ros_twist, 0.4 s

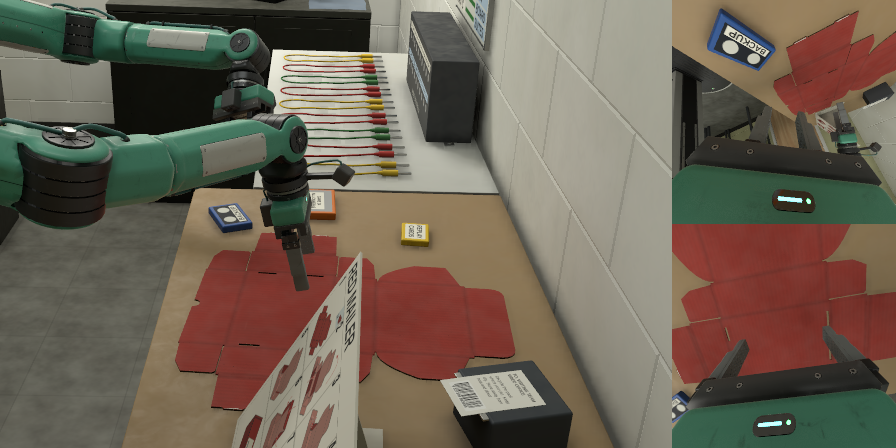R 744 -23 97, 22 -2 -98, -7 -100 1, 110. L 622 301 147, -3 -68 -73, 79 -47 40, 36. Base. Camera 736 -1268 773, 4 90 -44, 100 -3 4

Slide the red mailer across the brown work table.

right_twist: {linear: {x: 0.029, y: 0.023, z: -0.161}, angular: {x: 0.01, y: -0.07, z: -0.02}}
right_gripper: {position: 0.110}
left_twist: {linear: {x: 0.185, y: -0.116, z: -0.079}, angular: {x: -0.77, y: 0.38, z: 0.97}}
left_gripper: {position: 0.010}
cmd_vel: {linear: {x: 0.000, y: 0.000}, angular: {z: 0.000}}
